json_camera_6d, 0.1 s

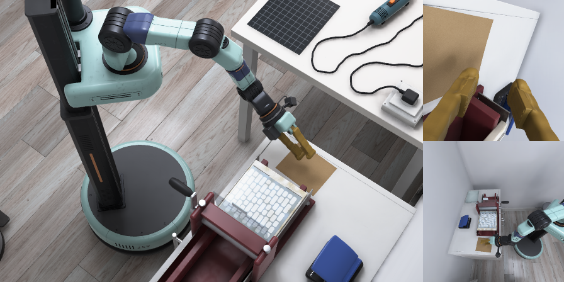R 242 30 1648, 65 73 23, 42 -9 -90, 32. Camera 2344, -1 -47 -88
{"arm": {"position": [0.242, 0.030, 1.648], "rotation": [0.637, -0.681, 0.361, 0.421, -0.085, -0.903], "gripper": 0.032}}

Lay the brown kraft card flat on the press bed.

{"arm": {"position": [0.248, 0.043, 1.662], "rotation": [0.644, -0.679, 0.353, 0.421, -0.071, -0.904], "gripper": 0.032}}
